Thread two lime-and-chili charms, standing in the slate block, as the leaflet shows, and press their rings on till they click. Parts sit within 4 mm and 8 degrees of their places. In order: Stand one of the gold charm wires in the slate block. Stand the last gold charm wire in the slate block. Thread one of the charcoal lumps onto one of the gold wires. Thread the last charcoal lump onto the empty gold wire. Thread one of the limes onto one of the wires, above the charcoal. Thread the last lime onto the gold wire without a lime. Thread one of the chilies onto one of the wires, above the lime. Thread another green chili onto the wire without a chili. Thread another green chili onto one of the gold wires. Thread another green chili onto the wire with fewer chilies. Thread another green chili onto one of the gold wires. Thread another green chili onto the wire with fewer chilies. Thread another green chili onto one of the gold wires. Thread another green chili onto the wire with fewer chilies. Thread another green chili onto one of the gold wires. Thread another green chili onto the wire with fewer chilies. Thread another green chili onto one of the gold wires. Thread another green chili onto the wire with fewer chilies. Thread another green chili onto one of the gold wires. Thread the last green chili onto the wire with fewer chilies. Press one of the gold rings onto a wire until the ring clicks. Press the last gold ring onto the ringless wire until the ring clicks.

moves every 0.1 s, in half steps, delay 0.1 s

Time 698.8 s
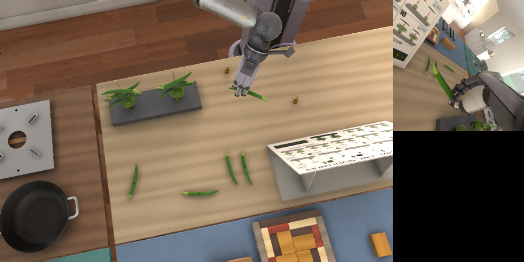C572 R517723355488599499468495406006t512530604i520548605m505549605r491536547e483704433

R358476529499452504500e488612571
R358476537499454504500e495586564
R361474544500458502500e500562553
R366474547500460502500e502542541
R370472550500466502500
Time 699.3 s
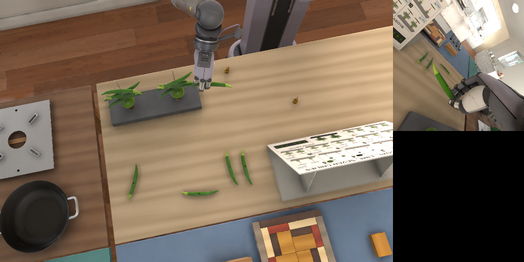C572 R492719361488599495495495400006t512530604i520548605m505549605r491536547e481721445

R378472549500472502500
R397476545500480502500
R420480535
R451486523
hold
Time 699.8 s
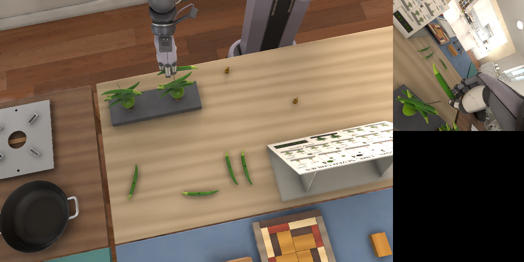C572 R470715369489599493511494401006t512530604i520548605m505549605r491536547e482723447

hold
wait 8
R504498499
hold
hold
hold
